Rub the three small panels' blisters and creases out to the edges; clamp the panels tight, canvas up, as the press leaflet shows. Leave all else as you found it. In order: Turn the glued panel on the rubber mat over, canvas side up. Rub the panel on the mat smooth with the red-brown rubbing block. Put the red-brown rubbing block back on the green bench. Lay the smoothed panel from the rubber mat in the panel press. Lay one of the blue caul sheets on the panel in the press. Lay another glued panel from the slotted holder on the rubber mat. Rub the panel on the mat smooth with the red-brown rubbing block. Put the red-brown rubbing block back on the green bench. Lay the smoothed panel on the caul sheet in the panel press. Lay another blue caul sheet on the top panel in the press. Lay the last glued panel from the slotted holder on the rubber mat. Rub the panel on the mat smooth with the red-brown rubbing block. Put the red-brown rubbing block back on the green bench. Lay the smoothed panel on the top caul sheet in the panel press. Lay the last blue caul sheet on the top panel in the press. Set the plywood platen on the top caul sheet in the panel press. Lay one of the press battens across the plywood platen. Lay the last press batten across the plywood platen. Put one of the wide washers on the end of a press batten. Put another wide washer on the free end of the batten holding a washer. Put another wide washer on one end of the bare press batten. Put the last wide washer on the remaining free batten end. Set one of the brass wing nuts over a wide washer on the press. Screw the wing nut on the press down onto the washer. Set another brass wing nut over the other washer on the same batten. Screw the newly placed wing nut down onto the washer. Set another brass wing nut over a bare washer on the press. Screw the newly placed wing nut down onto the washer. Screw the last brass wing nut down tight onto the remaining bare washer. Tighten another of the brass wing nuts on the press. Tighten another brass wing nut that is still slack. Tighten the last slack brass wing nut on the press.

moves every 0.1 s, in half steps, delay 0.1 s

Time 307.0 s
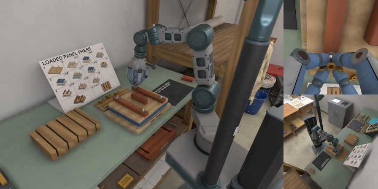C533 R493636495488599504403489478014t500484658i517500658m500518658r483500657e562559456

R500512500i493502497r506502497
R500512500i493502497r506502497
R500512500i493502497r506502497
R500510500i493502497r506502497
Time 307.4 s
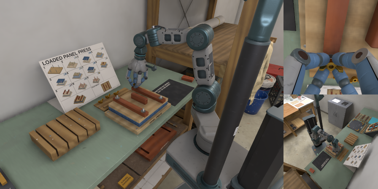C533 R493639494488599504403489478014t500484658i517500658m500518658r483500656e561559456

R500506500i493502496r506502497
R500504500i493502497r506502498
Ri493502497r506502498
R500500500i493502497r506502497
Ri493502497r506502497
Ri493502497r506502497
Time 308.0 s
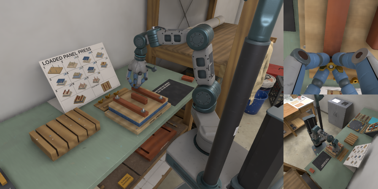C533 R493639494488599504403489478014t500484657i517500657m500517658r483500656e561559456

Ri493502497r506502497
Ri493502497r506502497
Ri493502497r506502497
Rt500503499i494502498m500491496r505502498
R497496503t500501499i498501499m500497498r502501499
R497490506t500499500i501500500m500501500r499500500
R495488510500500497500t500497500i503500500m500503500r497500500
R495490513499500493500t500496500i504500499m500505500r495500500
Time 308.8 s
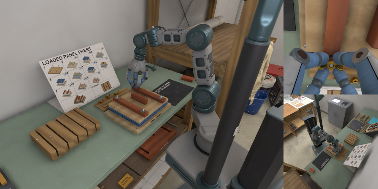C533 R492638495489599504403490478018t500481658i520500659m500519658r482500656e560559457

R495496513497500491500t500484499i514500499m500515500r484500501
R494498511497500491500t500481498i519500498m500516500r483500501
R497498511497500491500t500480498i518500498m500513500
R495500510497500491500t500493500i507500499
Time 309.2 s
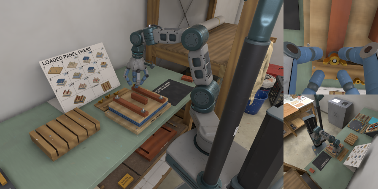C533 R492637497495600501403496478052t500462657i537500657m500534658r466500658e555561459

R495502510499500493500t500500501i500500501
R495502510499500493500t500504501i497500501
R481500506499500496500
R466500507
